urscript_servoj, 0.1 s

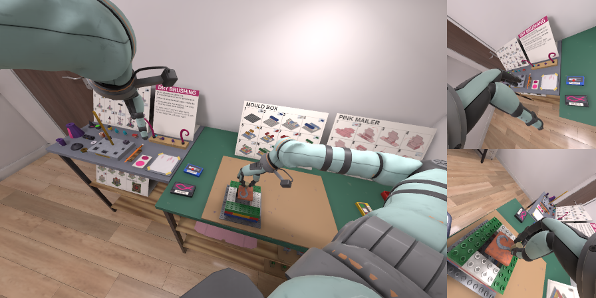R joints -11 86 3 132 99 -54 3, 339 -310 136, 0 0 -100, 69 73 -1, 9, tips 13 28 105, 18 49 105, 4 49 105. L joints 132 37 -92 95 118 -90 113, 475 -44 396, 0 0 -100, -100 0 0, 81, tips 13 10 103, 18 -89 104, 3 -90 105. Torso joints 266. Base. Camera 120 -47 600, 62 -41 -67, -52 -85 5
servoj([-0.1912, 1.4972, 0.0483, 2.3018, 1.7273, -0.9373, 0.0580]) # right
rq_move(227) # right
set_thumb([0.013, 0.028, 0.105]) # right
set_index([0.018, 0.049, 0.105]) # right
set_middle([0.004, 0.049, 0.105]) # right
servoj([2.3108, 0.6495, -1.6011, 1.6495, 2.0641, -1.5768, 1.9659]) # left
rq_move(0) # left
set_thumb([0.013, 0.010, 0.103]) # left
set_index([0.018, -0.089, 0.104]) # left
set_middle([0.003, -0.090, 0.105]) # left
set_torso([0.266])
set_base([0.000, 0.000, 0.0000])

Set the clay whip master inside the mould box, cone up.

servoj([-0.1796, 1.4892, 0.0316, 2.2969, 1.7198, -0.9360, 0.0547]) # right
rq_move(255) # right
set_thumb([0.014, 0.038, 0.101]) # right
set_index([0.018, 0.041, 0.103]) # right
set_middle([0.004, 0.046, 0.103]) # right
servoj([2.3104, 0.6506, -1.6009, 1.6499, 2.0637, -1.5764, 1.9654]) # left
set_base([0.000, 0.000, 0.0003])
